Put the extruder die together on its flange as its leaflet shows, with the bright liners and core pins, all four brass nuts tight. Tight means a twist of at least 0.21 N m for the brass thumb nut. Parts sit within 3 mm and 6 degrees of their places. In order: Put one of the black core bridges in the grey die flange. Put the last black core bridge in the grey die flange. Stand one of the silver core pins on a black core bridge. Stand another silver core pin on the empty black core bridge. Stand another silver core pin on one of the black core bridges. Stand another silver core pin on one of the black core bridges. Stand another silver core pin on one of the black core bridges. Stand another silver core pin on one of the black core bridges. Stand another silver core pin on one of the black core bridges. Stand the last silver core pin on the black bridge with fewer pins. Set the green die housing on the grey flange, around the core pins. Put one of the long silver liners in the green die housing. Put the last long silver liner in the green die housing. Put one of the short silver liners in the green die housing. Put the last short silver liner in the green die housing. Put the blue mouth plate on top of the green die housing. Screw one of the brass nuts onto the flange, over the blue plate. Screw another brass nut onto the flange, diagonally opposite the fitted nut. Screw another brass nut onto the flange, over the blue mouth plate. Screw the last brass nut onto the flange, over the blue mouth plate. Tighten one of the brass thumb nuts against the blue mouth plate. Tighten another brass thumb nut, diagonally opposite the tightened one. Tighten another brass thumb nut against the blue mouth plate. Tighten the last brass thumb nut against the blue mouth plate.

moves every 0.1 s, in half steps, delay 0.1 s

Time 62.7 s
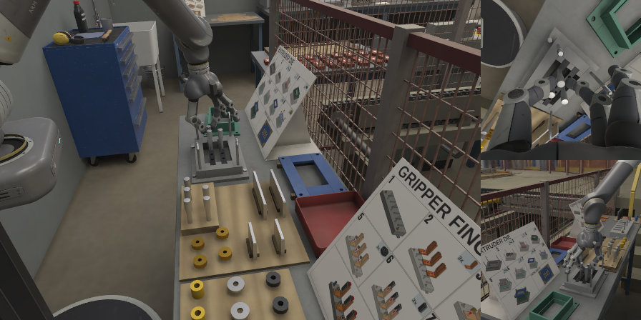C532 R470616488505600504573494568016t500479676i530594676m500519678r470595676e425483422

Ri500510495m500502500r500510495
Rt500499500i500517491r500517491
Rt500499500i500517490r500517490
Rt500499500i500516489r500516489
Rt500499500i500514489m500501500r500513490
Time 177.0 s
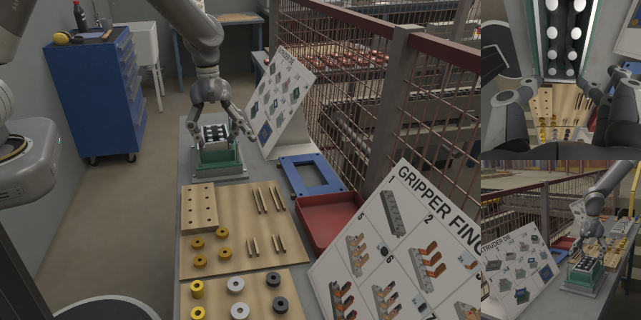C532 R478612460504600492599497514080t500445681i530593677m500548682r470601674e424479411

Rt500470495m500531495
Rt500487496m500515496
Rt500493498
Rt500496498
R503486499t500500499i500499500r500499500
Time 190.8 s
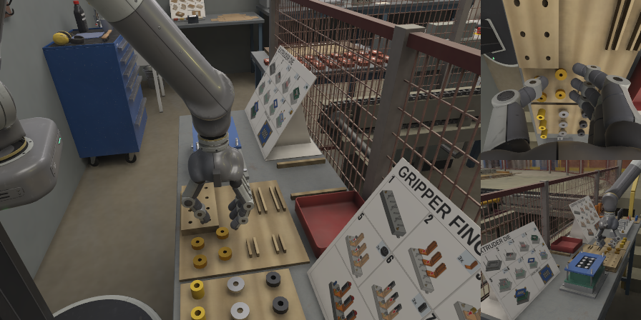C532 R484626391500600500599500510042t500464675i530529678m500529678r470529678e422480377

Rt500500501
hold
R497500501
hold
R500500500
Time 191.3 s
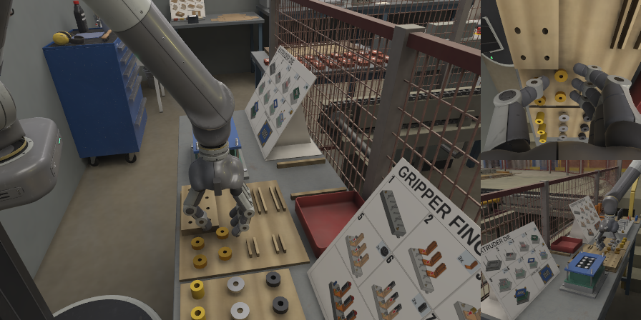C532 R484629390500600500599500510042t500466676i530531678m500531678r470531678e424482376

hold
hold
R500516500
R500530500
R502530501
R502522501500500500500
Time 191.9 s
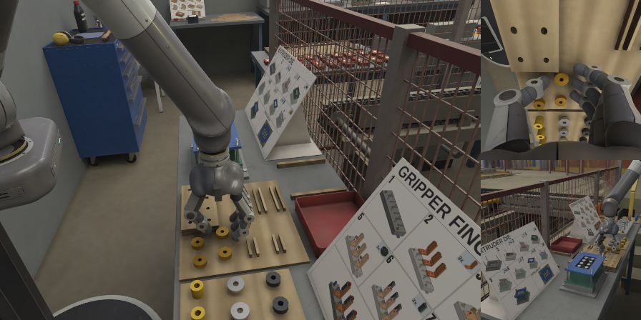C532 R484633390500600500599500510042t500466676i530531678m500531678r470531678e426484376

R498512499
hold
hold
hold
Rt500508500i500492500m500493500r500493500
Rt500512500i500489500m500489500r500489500
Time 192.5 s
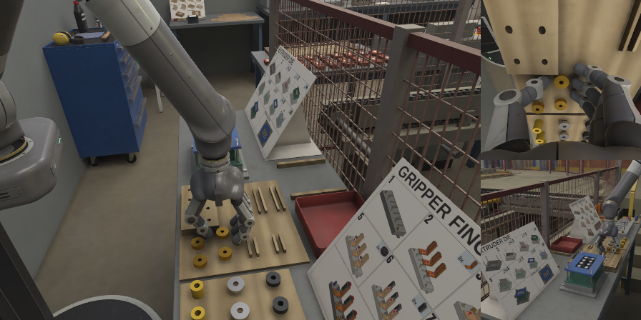C532 R484635390500600500599500510041t500466676i530531678m500531678r470531678e429485376

Rt500501500i500499500m500501500r500501500
Rt500506498i500498499m500498499r500498499
Rt500513495i500494498m500494498r500494498
Rt500521492i500488497m500487497r500488497
hold
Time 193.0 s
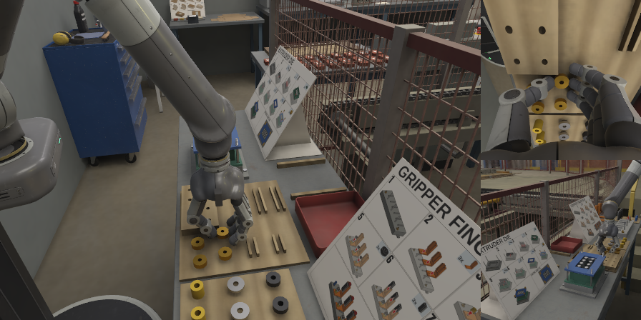C532 R484635390500600500599500510024t500478674i530521677m500525677r470522676e429485376

Rt500514495i500494498m500485496r500494498
Rt500512496i500496499m500482494r500496499
Rt500510497i500498500m500481494r500498500
hold
Rt500509498m500481495r500500501
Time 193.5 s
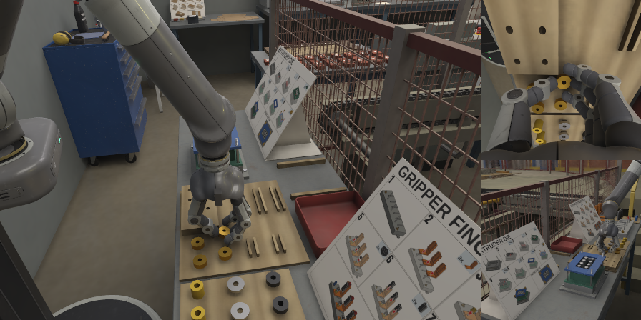C532 R484635390500600500599500510022t500482673i530512675m500528679r470513674e428485376

Rt500509498i500501501m500482495
R500486500t500507498m500484496r500501501
R500460500t500507498i500502501m500487497r500502501
R498436508t500505498i500503501m500488497
R494422519t500503499m500489497r500503501
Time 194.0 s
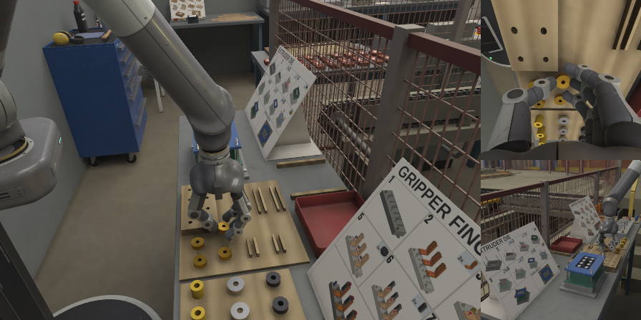C532 R484629390500600500599500510023t500480675i530513676m500527679r470514676e426483377

R491426536499492502500t500502499i500503501m500490497r500503501
R489440549499478502500
R486456559502456501500m500488496
R487466561502432501500t500505499m500489497
R485474565499416502500t500506499i500499500m500489497r500499500e489494499
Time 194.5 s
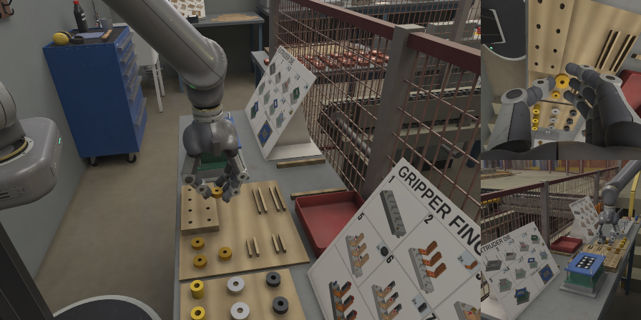C532 R481613402500600500594500535024t500478675i530517677m500525678r470517677e414474382

R482478570499410502500t500507498
R480480578502410501500
R479480587502410501500m500490497
R479480591500410500500t500506498m500491497
R478482593500410500500t500505498i500501500r500501500
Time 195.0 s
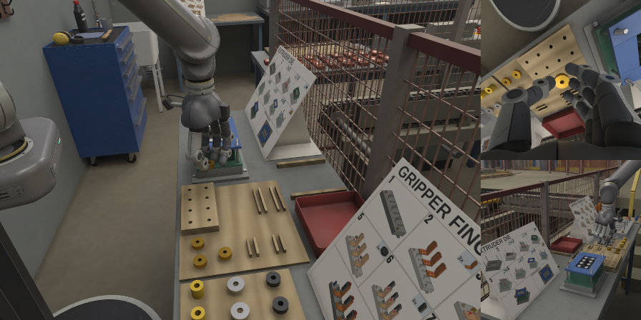C532 R476607424500600500535500594023t500478676i530516677m500525678r470516677e412473383

R477484595500410500500t500504499m500491498
R477484595500410500500e526514507
R477482595500410500500
R477482595502410501500
R475482596501410503500
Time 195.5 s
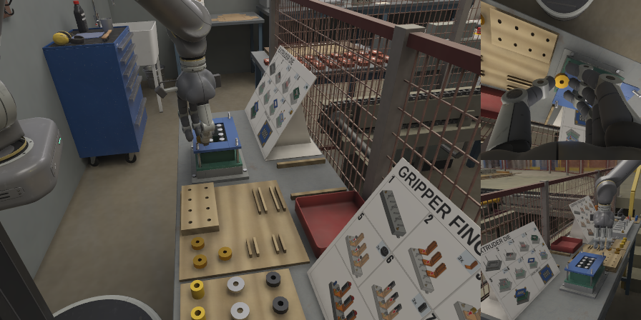C532 R470602450501600500450501587024t500477676i530517677m500524679r470517677e417475387

R477482595500410500500
R477484595500410500500
R476484594500410500500
R477484592502410501500r500501501
R478484590502412501500e541534537
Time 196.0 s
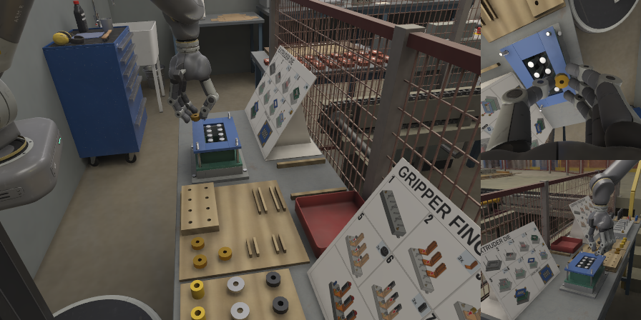C532 R463597476500600499402500518024t500477676i530517677m500524679r470517677e428481395

R481488583501412498500t500504499i500501501
R483496573501410498500m500492498
R484506562500426500500m500493498
R486518554502454501500
R491530541503476499500t500504499
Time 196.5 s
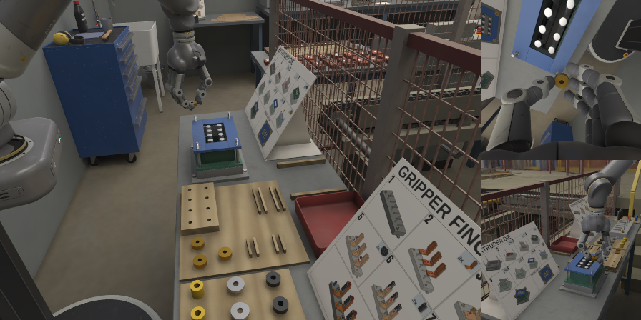C532 R458596497500600500417500445024t500477676i530518678m500524679r470518678e437490406

R494540524t500503499i500501500m500494498
R497532510r500501500
R499516502
R500502500
R500498500500500500500
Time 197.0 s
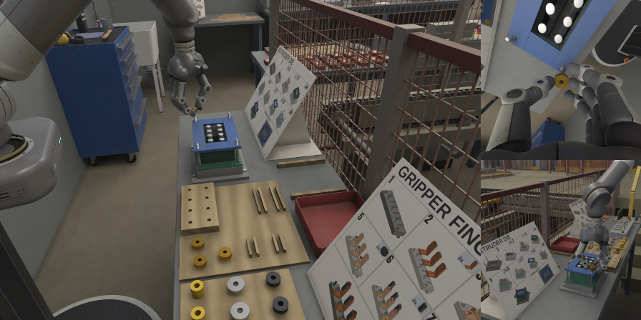C532 R457604501500600500421500439024t500477676i530518678m500524679r470519678e441495412

Rt500504499i500499500m500493498
Rr500499500
Rt500505498
hold
Rt500504499
hold
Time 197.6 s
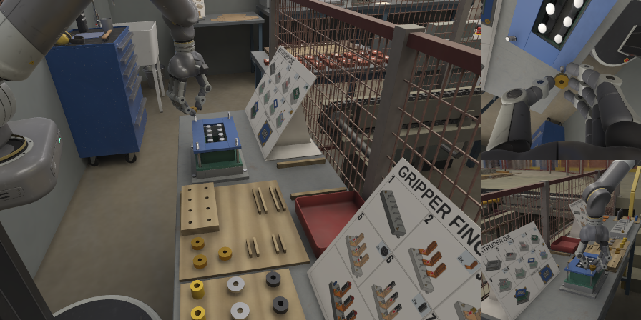C532 R457604501500600500421500439024t500477676i530518678m500524679r470518678e441495412

hold
R503500495495500502500m500494498
R508500490492500502500i500501500r500501500
R508502490
R508502490
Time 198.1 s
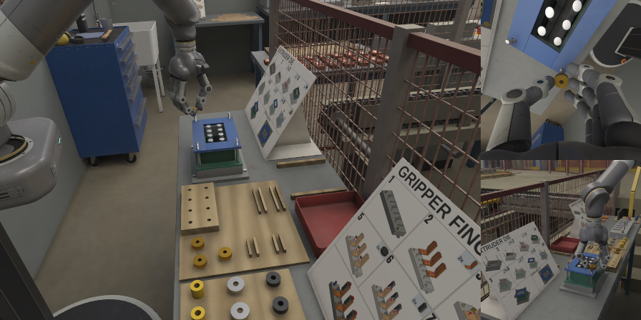C532 R458604500499600497421498439024t500476676i530518678m500524679r470518678e441496413

R506502494
R502502496
R501504498
R501504498t500505498m500493498
R501506498e508508498
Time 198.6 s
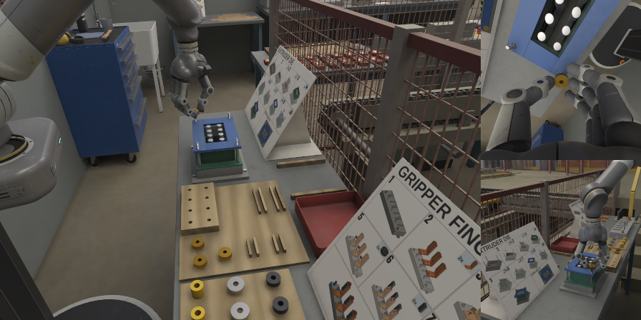C532 R459605499499600497421497439024t500476676i530518678m500524679r470519678e441496412

R500508500i500499499
Rr500499500
hold
Rt500506498m500492498
Ri500499500r500499499
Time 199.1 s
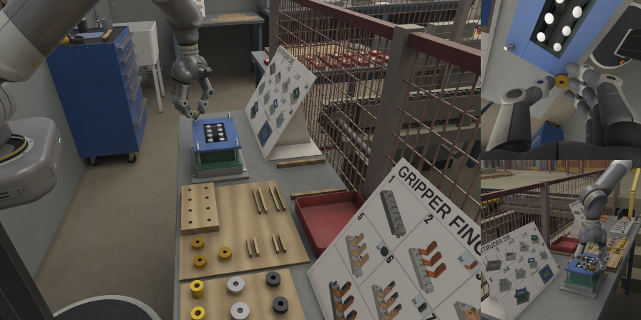C532 R459606499499600497421497439024t500477676i530517677m500524679r470519678e442497412

hold
hold
R498504499503500499500
R498508499505500498500
R499510497505500498500
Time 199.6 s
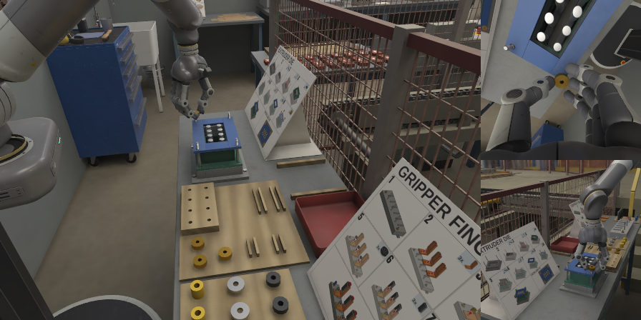C532 R459606499499600498421498439024t500477676i530517677m500524679r470517677e442497412

R501512498503504499500
R500510500500520500500
R500506500500540500500
R501502498500568500500e462464527
R501502498500590500500e437444548
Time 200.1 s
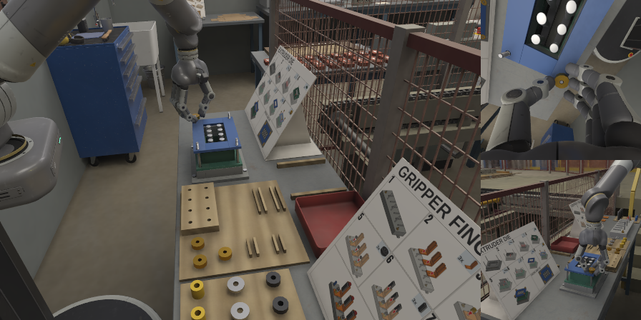C532 R459609499500600500412500452024t500477676i530517677m500524679r470518677e442497411

R500500500500600500500
R501500498500604500500
R501500498500604500500
R501500498500602500500
R499500497500602500500
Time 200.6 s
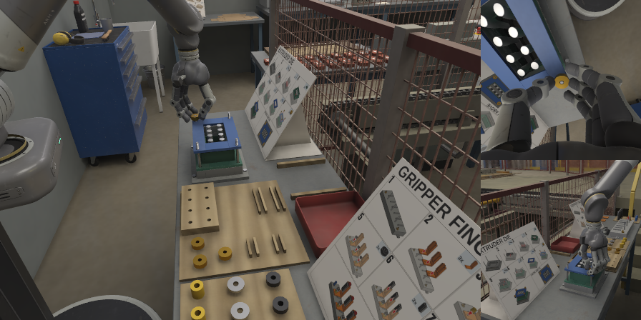C532 R460609498500600500409500542024t500477676i530516677m500524679r470518677e431487420

R499500497500604500500
R498500499500606500500
R498500499500608500500
R498500499500608500500
R498500499500606500500
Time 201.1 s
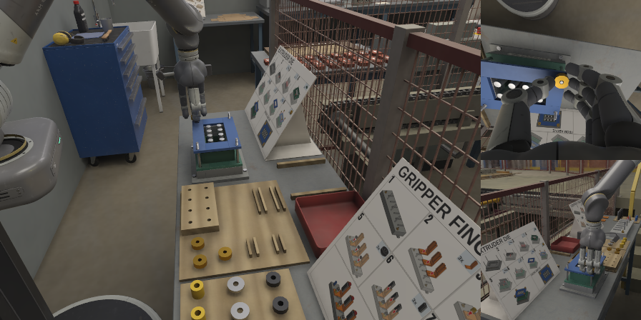C532 R460609498500600500487500599024t500477676i530516677m500524679r470518677e424483425

R498500499500606500500
R498500499500608500500
R498500499500608500500
R498500499500606500500
R500500500500606500500
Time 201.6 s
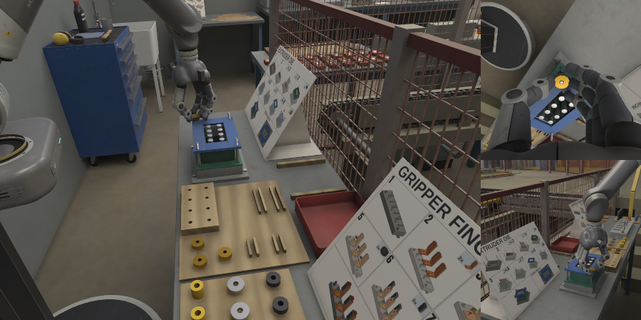C532 R459609498500600500578500562024t500477676i530516677m500524679r470518677e417481430

R499500502500608500500
R499500502500608500500
R499500502500606500500
R499500502500606500500e481498517
R500500500500608500500
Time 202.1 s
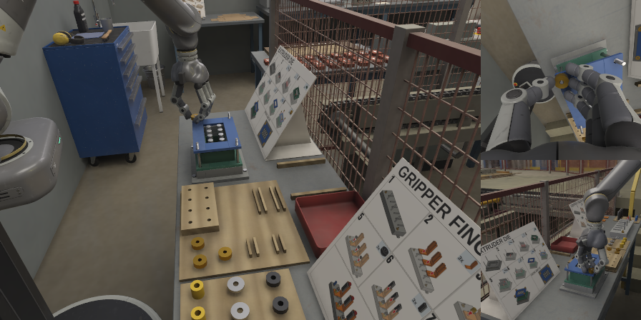C532 R459609498500600500594500465024t500477676i530516677m500524679r470518677e411479436

R500500500500608500500
R499500502498606499500
R500500500500606500500
R500502500500608500500
R500500500500610500500
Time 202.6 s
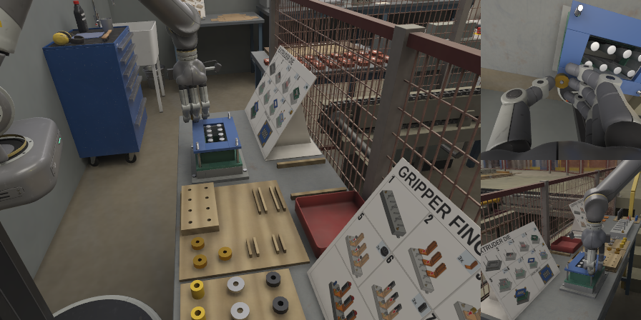C532 R459609498500600500519500402024t500477676i530516677m500524679r470518677e405479442

R502500501500612500500
R502502501500612500500e482506520
R500500500500596500500
R500500500500566500500
R500502500500548500500
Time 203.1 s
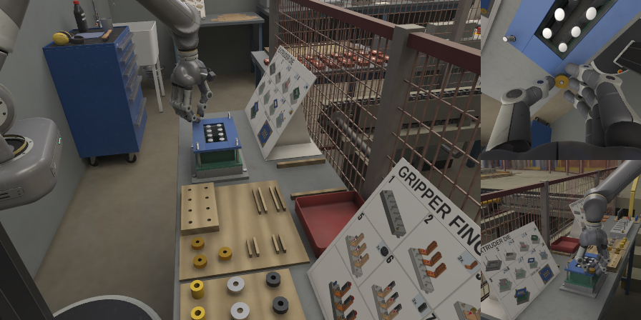C532 R459609499500600500426500433024t500477676i530516677m500524679r470518677e399480447

R499502497500542500500e467510534
R499502497500540500500e443520558
R500502500498536499500e441528561
R500500500498522499500
Re485508515
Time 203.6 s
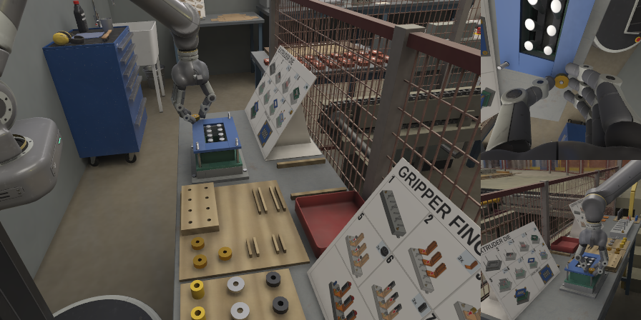C532 R459609499500600500405500468024t500477676i530516677m500524679r470518677e389484458

hold
hold
R499502497500492500500t500504499m500493498
R497502496500480500500t500501499m500498499e496502503
R497502496500456500500t500499500i500501500m500501500r500501500e497500501
